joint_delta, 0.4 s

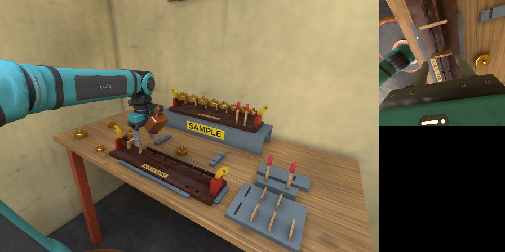R joints -36 -21 120 0 81 102, 367 222 106, 0 0 -100, 91 41 0, 66. Base. Camera 147 -459 479, 48 78 -41, 85 -52 1

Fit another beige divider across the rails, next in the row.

R647485466500549353500
